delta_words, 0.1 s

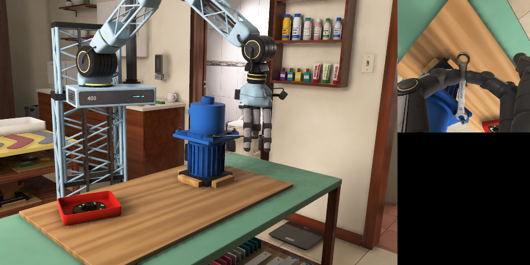R 179 251 1160, -1 100 9, 4 9 -100, 4, tips 0 -16 158, 30 95 177, 0 11 160, -30 94 176. Base. Camera 1240, 0 21 98, 100 -2 0

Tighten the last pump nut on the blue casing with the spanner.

R left 1 up 1 near 8 cw 3 close 4t500506496i500500500m500491495r500500500 B500500500
